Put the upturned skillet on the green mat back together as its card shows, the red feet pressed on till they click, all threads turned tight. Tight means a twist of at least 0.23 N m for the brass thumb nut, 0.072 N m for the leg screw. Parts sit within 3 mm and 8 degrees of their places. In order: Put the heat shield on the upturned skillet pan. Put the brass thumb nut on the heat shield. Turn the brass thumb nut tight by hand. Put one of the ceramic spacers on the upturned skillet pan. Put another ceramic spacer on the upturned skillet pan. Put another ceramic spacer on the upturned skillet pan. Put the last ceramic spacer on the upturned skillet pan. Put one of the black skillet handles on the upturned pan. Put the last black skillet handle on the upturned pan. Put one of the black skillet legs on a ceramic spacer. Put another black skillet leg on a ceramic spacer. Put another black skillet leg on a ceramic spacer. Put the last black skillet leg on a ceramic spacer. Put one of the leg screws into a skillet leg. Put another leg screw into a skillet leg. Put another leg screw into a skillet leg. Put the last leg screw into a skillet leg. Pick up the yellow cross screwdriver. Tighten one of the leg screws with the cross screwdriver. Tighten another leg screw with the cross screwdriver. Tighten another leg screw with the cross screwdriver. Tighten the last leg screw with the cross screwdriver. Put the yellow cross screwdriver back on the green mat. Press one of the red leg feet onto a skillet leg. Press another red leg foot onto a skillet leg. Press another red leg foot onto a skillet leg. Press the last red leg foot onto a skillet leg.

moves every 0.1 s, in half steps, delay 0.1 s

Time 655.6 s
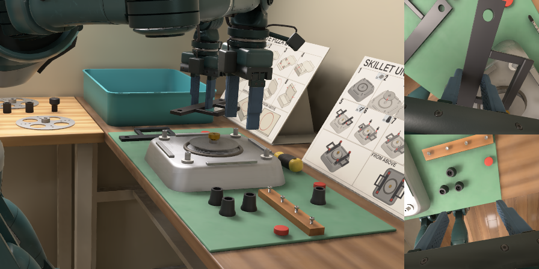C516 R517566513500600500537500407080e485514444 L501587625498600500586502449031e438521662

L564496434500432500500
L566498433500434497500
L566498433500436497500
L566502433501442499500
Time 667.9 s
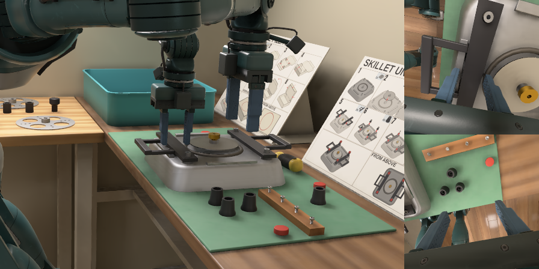C516 R517569514500600500536500407073e485515445 L486597583498600501595502532041e452529646

R520580546500516500500e535512541 L473442579500544500500
R523592552499520499500e540522551 L467448597499562499500
R523596552500520497500e539528558 L463454605500572500500
R520586546501518499500 L463458605500576500500
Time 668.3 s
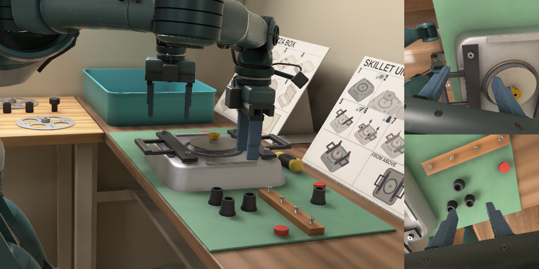C516 R522586524500600499524500403048e493518453 L480586600499600500600501497075e441521659

R517574538501514499500 L463460605500576500500
R512554522501508499500 L463460607500576500500
R505536510 L463460607501578501500
R501516501 L464462606501578501500
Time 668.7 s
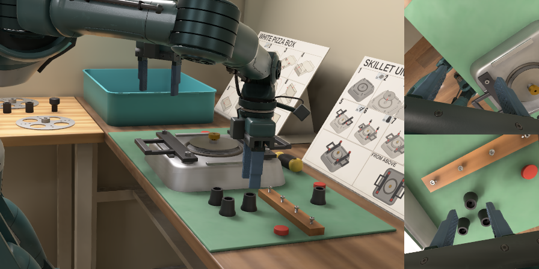C516 R525601530500600500516500401048e498523463 L472577623500600500583500444080e421517674

L465464605500576500500
L467466597500564500500
L469470586503548500500
L480476563503528500500
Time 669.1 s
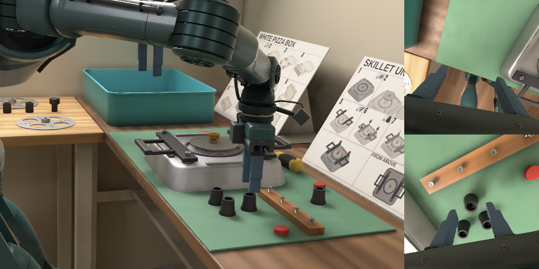C516 R525602530500600500516500401048e498524463 L464569645500600499545499411080e401516680

L487486540501512501500
L495494520
hold
L500500500500500500500
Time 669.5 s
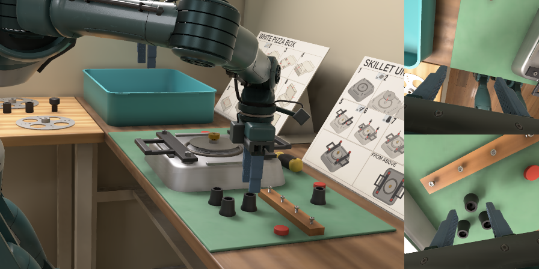C516 R525602530501600500516500401048e498524463 L462566652500600500537500407080e393516681

hold
R500504500
R501518501
R499532501
R500540500
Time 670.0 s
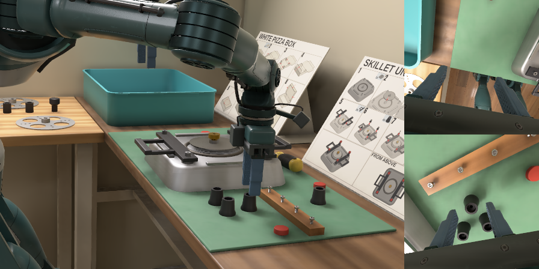C516 R525604531501600500516500401048e499525463 L462566652500600500537500407080e393516681

R500540500
R500530500
R500520500
hold
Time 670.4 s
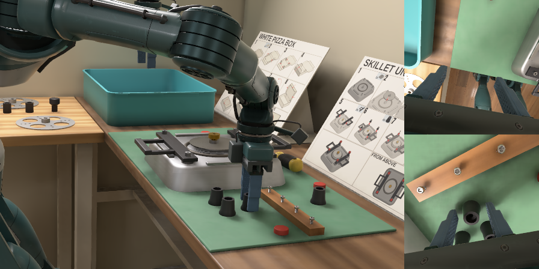C516 R525612531500600500516500401048e499529465 L462566652500600500537500407080e393516681

hold
R500500500500500500460
R500500500500500500460
R500500500500500500460
hold
R500500500500500500460
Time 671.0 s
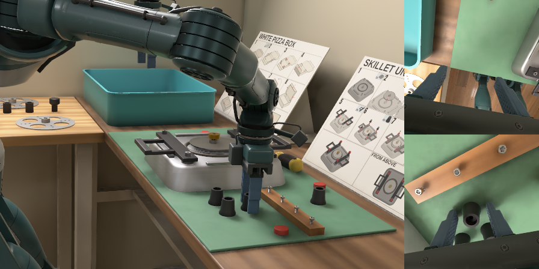C516 R525612531500600500516500401046e499529465 L462566652500600500537500407080e393516681

R500500500500500500463
hold
hold
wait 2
R502480507
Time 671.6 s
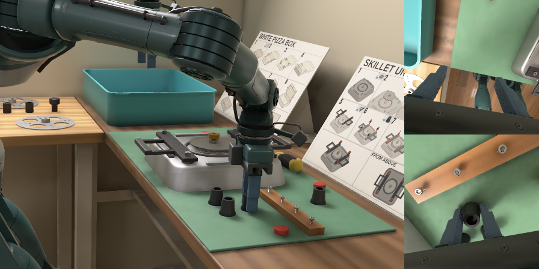C516 R525612531500600500516500401029e499529465 L462566652500600500537500407080e393516681

R504456520
R512436549
R520428576500502500500
R525428594e528468581
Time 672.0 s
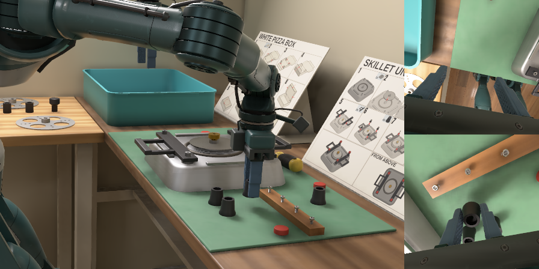C516 R526604536501600501516500401029e501526468 L462566652500600500537500407080e393516681

R525432600500502500500 Le497494500
R526436601500502500500
R526440601
R523450595500502500500
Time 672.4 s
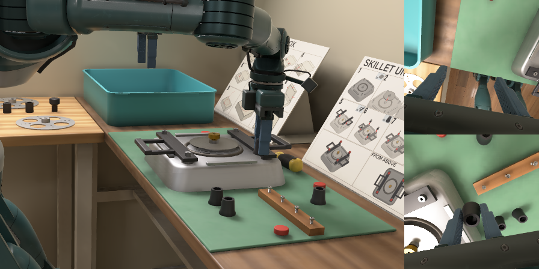C516 R532589557500600500514500401029e506520487 L462566652500600500537500407080e393515681

R521460586
R513482559
R507504531500500497500
R505510510
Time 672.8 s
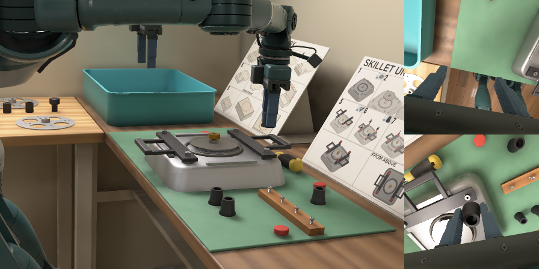C516 R536581574500600500514500401029e506518505 L462567652500600500537500407080e393516681

hold
R500500500
hold
R500504500
R500518500
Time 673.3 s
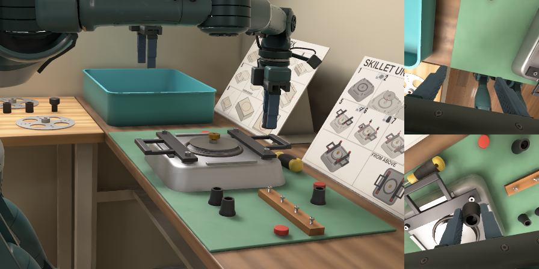C516 R536582575501600500513500401029e506518507 L462566652500600500537500407080e393516681

R500534500
R499544499
R499546499
R500540500
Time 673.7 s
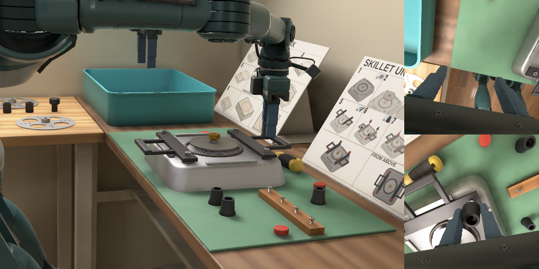C516 R536588575501600500514500401029e506522507 L462566652500600500537500407080e393516681

R500532500
R500522500
R500514500
hold
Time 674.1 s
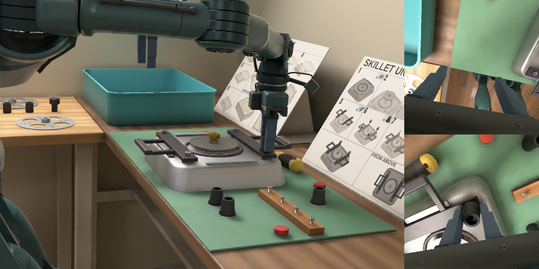C516 R536595575501600500513500401029e506525508 L462566652500600500537500407080e393516681

hold
R500500500500500500512
hold
hold
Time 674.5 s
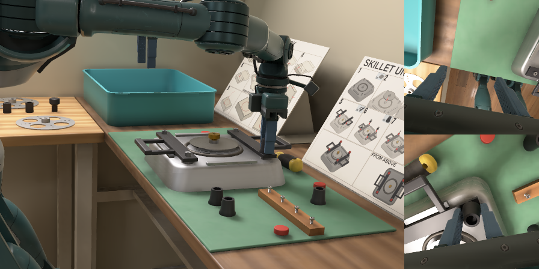C516 R536596575501600500513500401035e506526508 L462566652500600500537500407080e393516681

hold
R500496500
R500476500
R498450496500502500500
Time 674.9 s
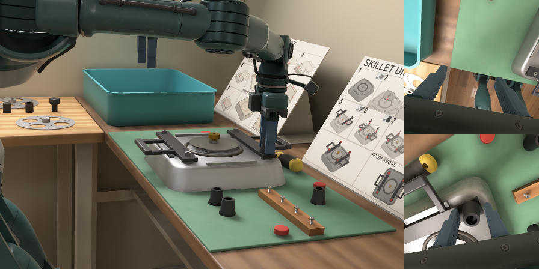C516 R536595575501600500513500401041e506526508 L462566652500600500537500407080e393516681

R484428474500508500500
R464420447500514500507
R448440421501520501500
R436468405501524501500
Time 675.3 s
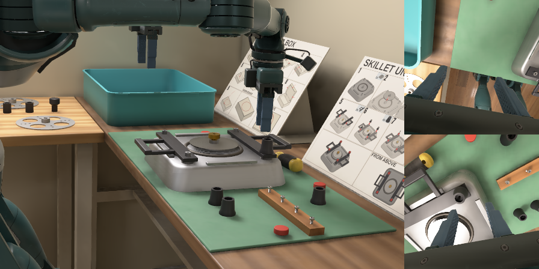C516 R531580568501600501506500400048e506518499 L462566652500600500537500407080e393516681

R430492396499526501500
R428508395499528501500
R431536401499528501500
R440562414500526503500e470518418
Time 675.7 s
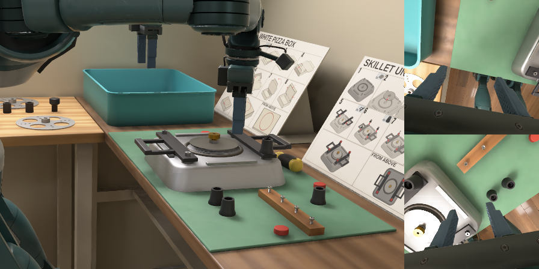C516 R517580546502600501487501401048e503515475 L462566652500600500537500407080e393516681

R460586443499520504500
R482590475499510501500
R494576492
R499550499500502500500
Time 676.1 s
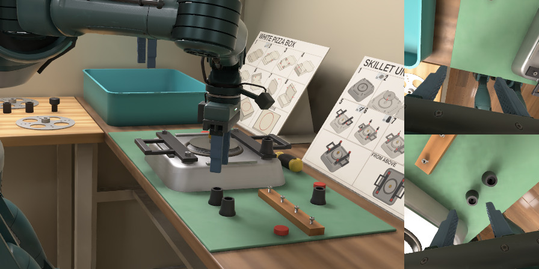C516 R509597536501600500475500403048e499521464 L462566652500600500537500407080e393516681

R500524500
R500508500
hold
hold
R500516500
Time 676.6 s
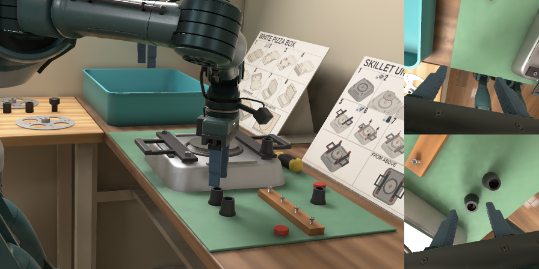C516 R510602536501600500474501403048e499524464 L462566652500600500537500407080e393516681

R500534500
R500542500
R500538500
R500528500
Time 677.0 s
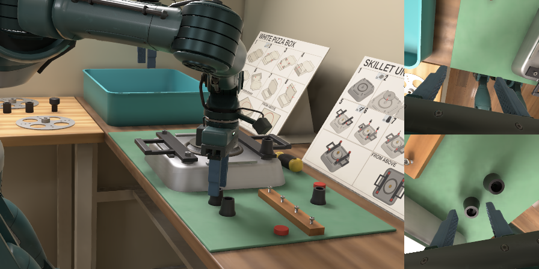C516 R510608536500600500474500403048e499527465 L462566652500600500537500407080e393516681

R500520500
hold
hold
R500500500500500500460
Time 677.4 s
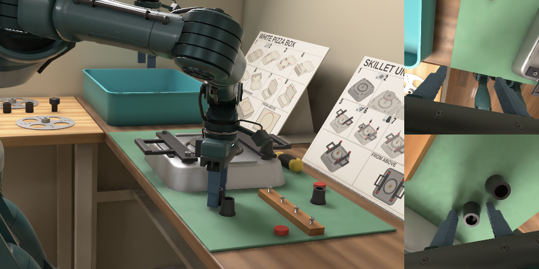C516 R509612536501600500474501403048e500529466 L462566652500600500537500407080e393516681

R500500500500500500460
R500500500500500500460
R500500500500500500465
hold
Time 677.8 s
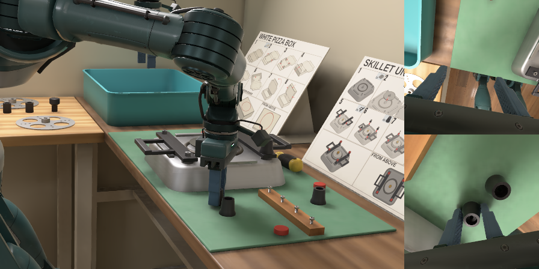C516 R509612536501600501474501403030e500529466 L462566652500600500537500407080e393516681

hold
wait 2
R499476501
R496448507
R487424532500496500500e509464517
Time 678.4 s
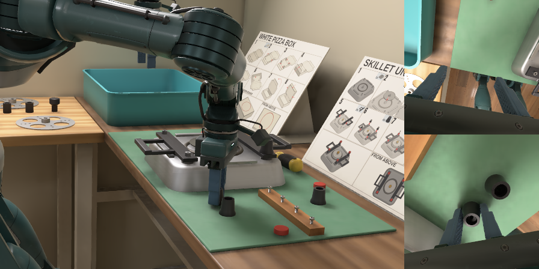C516 R509611536501600500474501403029e500529466 L462566652500600500537500407080e393516681

R475414556499490501500e518458542
R463424583499486501500
R455442598500482500500
R451456605500480500500
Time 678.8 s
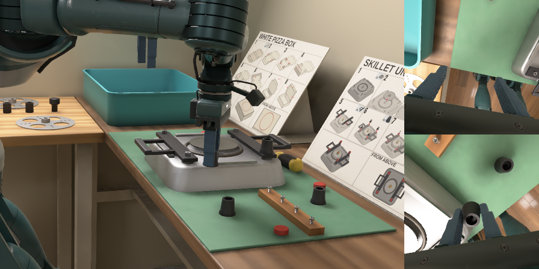C516 R504594547500600500480500402029e503521474 L462566652500600500537500407080e393515681

R449464608500480500500
R449470611500478500500
R450472612500478500500
R449474611501480501500e487490616
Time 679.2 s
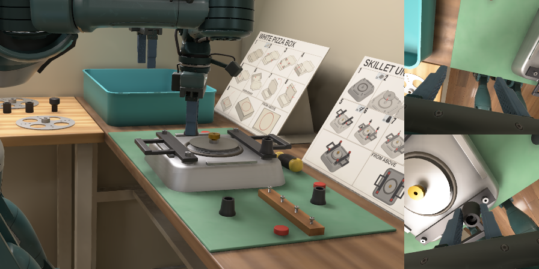C516 R494586570500600499496500400029e506519497 L462566652500600500537500407080e393516681

R449476611503480500500e478488611
R453482604503484500500e471490604
R458488592501488499500e469500589
R471502560e475506562
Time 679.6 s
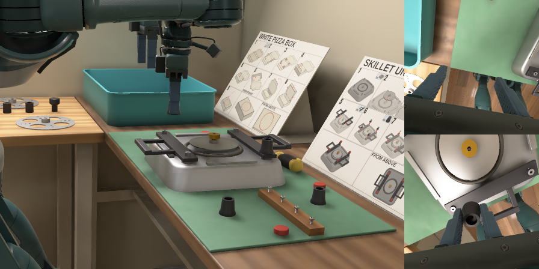C516 R483581594500600500510500401029e502516522 L462567652500600500537500407080e393516681

R485516530500498500500
R496514510
hold
hold
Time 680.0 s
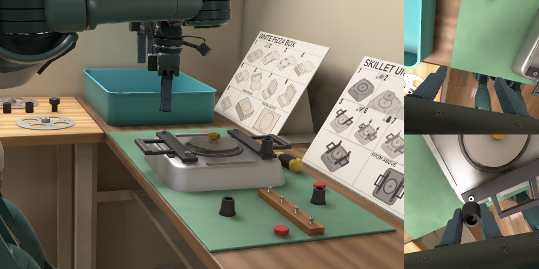C516 R479582603500600499513499401029e499518531 L462566652500600500537500407080e393516681

hold
hold
hold
R501500499
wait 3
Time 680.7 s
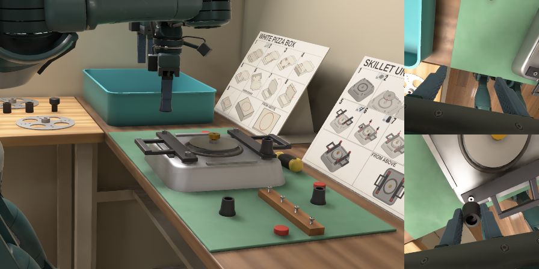C516 R479582603500600500513500401029e499518531 L462566652500600500537500407080e393516681

R500518500
R500536500
R500546500
R501546501
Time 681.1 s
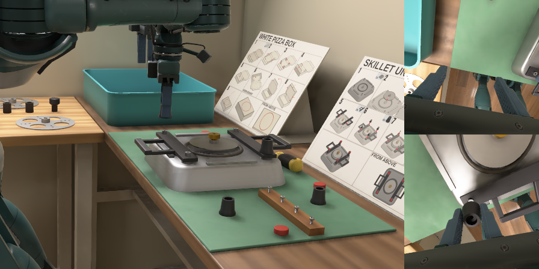C516 R479587603500600500513500401029e499520531 L462566652500600500537500407080e393516681

R500540500
R500532500
R500520500
R500512500
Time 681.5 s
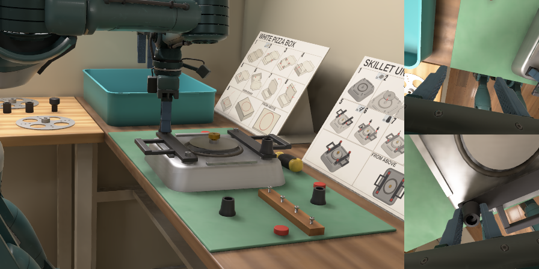C516 R479595603500600500513500401029e498525532 L462566652500600500537500407080e393516681

hold
R500512500500498500500
hold
R500512500500500500500
hold
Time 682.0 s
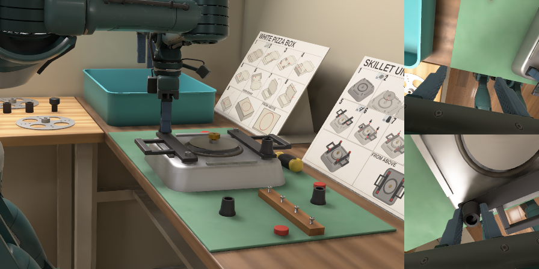C516 R479595603501600500513500401029e498525531 L462566652500600500537500407080e393516681

hold
R497508500
R496504502
R497510500
R497514500
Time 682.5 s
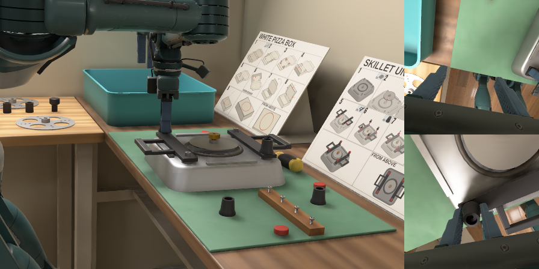C516 R479595603501600500513500401029e498525531 L462566652500600500537500407080e393516681

R500508500
hold
hold
R500504500500500500512
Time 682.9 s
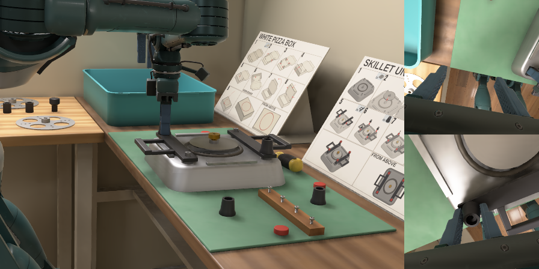C516 R479596603501600500513500401029e498525532 L462566652500600500537500407080e393516681

hold
hold
hold
R501494499
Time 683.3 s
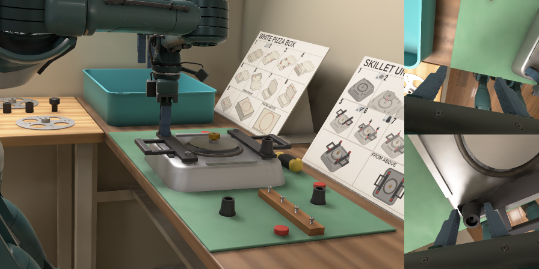C516 R479597603501600500513500401041e498526532 L462566652500600500537500407080e393516681

R501476499
R503454497
R508428486500502500500
R517412464500506500507
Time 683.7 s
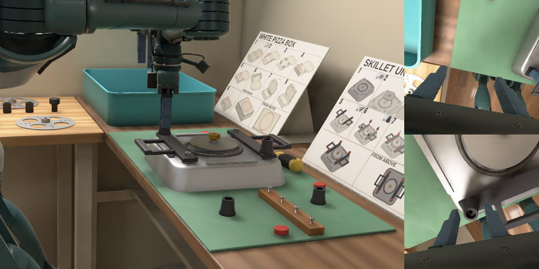C516 R479590602501600500513500401041e499523531 L462566652500600500537500407080e393516681

R530426435500512500500
R539450411499516501500
R546472398499520501500
R547486394500522500500
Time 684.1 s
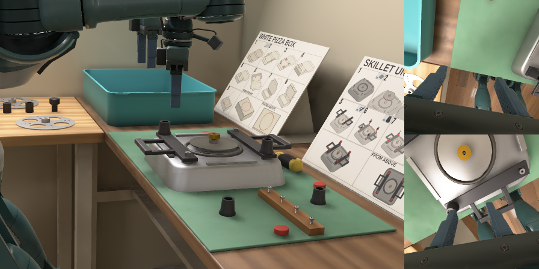C516 R486576587501600500504500400048e504514517 L462566652500600500537500407080e393516681

R549496392500524500500
R549500392499524501500
R549502392499524501500e492496388
R549502392499522501500
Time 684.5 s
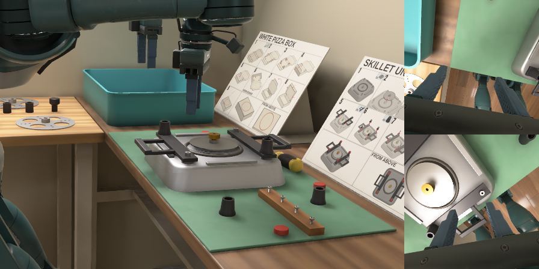C516 R496575564501600501486501401048e506514492 L462566652500600500537500407080e393516681

R549504392500522500500
R549508392499524499500
R546516395497524500500
R545528399499522501500
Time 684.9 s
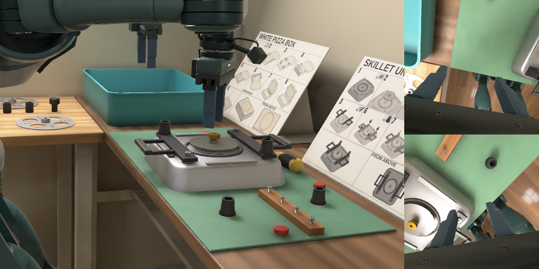C516 R507576541501600501469501405048e500514468 L462566652500600500537500407080e393516681

R539554414500520500500
R530576432499516499500e473526456
R517590461497510500500e491524483
R507586487500506500500
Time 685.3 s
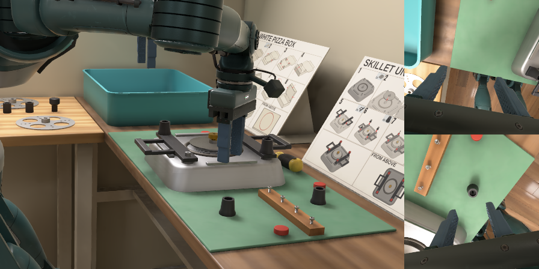C516 R514589523501600500456500410048e492519453 L462566652500600500537500407080e393516681

R500568500
R499544501
R499520501
R500506500
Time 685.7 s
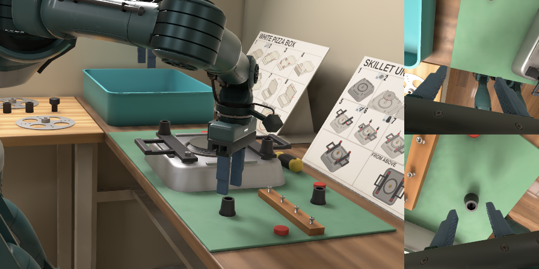C516 R514602523500600500455501411048e493524454 L462566652500600500537500407080e393516681

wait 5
R501498501
hold
hold
hold
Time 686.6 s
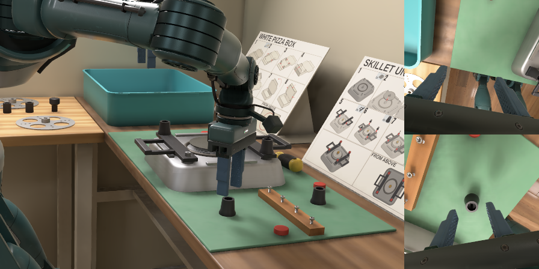C516 R515602523501600501455501411048e493525454 L462566652500600500537500407080e393516681

R499518501
R499534501
R499544499
R499540499
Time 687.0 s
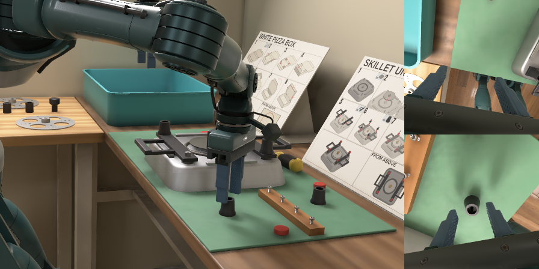C516 R515606523500600501455501411048e494526455 L462566652500600500537500407080e393516681

R500530500
R500520500
R500510500
hold
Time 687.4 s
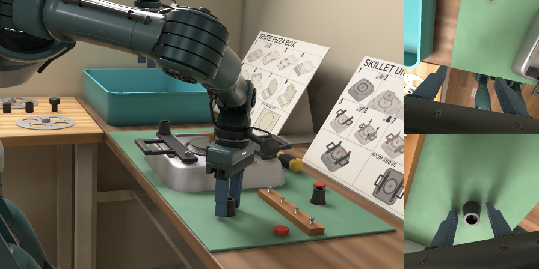C516 R514612523500600501455501411048e494529456 L462566652500600500537500407080e393516681

hold
R500500500500500500460
R500500500500500500460
R500500500500500500460
R500500500500500500465
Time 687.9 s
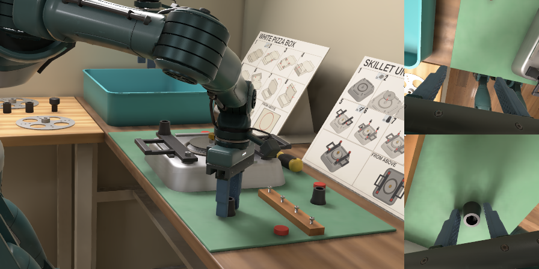C516 R515612523501600501455501411035e494529456 L462566652500600500537500407080e393516681

hold
hold
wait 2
R496480504
R492458514500498500500
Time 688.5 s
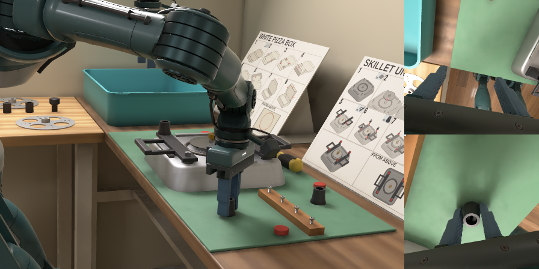C516 R515612523501600501455501411029e494529456 L462566652500600500537500407080e393516681

R480438539500490500500
R467428562500482500500e524470542
R457426578499476501500
R453432582499474501500
